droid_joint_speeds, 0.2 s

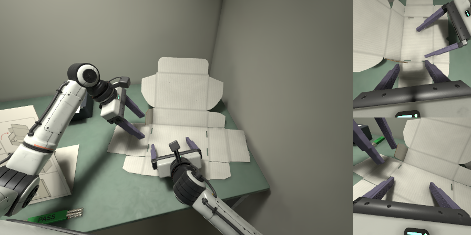R joints 13 5 -59 96 -22 -55 46, 475 93 19, 75 34 -57, 41 -91 0, 124. L joints 28 28 -14 93 56 -98 -52, 504 214 78, 13 -41 -90, -96 -29 -1, 89. Torso joints 397. Base. Head 10 50. Camera 145 14 581, 63 11 -76, 17 -98 0

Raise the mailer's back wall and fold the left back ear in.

[-0.08, -0.02, 0.03, 0.26, -0.06, -0.34, -0.04, 0.03, 0.19, 0.15, -0.15, -0.06, 0.20, -0.22, -0.38, 0.57, 0.002, 0.000, 0.000, 0.00, 0.00, 0.00]
